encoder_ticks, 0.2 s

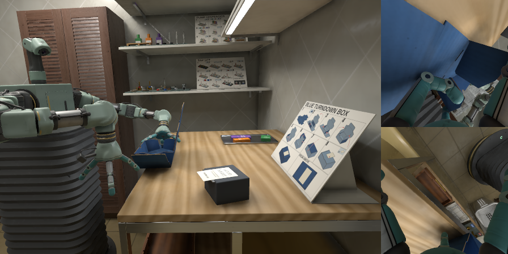R joints 84 60 -87 106 -128 108 79, 466 -337 887, 0 0 -100, -39 92 0, 142, tips 0 -109 127, 96 55 129, -96 55 129. L joints 65 41 -71 78 -86 73 -27, 564 124 859, 2 -75 -66, 87 -31 38, 142, tips 0 112 126, -17 11 94, -99 -53 127. Torso joints 329. Base. Camera 780 -1042 1218, -5 98 -20, 100 4 -4
3006,2726,1054,3251,596,3271,2944,142,0,-109,127,96,55,129,-96,55,129,2787,2514,1237,2935,1075,2879,1741,142,0,112,126,-17,11,94,-99,-53,127,329,0,0,2048

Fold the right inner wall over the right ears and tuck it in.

3006,2724,1054,3248,596,3271,2943,142,0,-109,127,96,55,129,-96,55,129,2780,2508,1236,2924,1079,2879,1729,142,0,112,126,-13,10,99,-101,-53,125,329,0,0,2048
